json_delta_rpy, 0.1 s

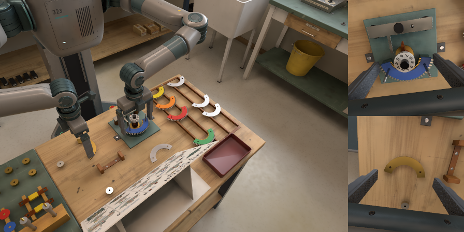R 500 -221 54, 0 0 -100, 100 -2 0, 128. L 545 2 42, 2 1 -100, 0 100 1, 123. Base. Camera 1067 -339 821, -44 48 -76, 66 75 9

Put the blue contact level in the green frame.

{"left": {"position": {"x": -0.1, "y": -0.3, "z": -1.4}, "rotation": {"roll": 0.0, "pitch": 0.2, "yaw": 0.0}, "grip": 0.91}}
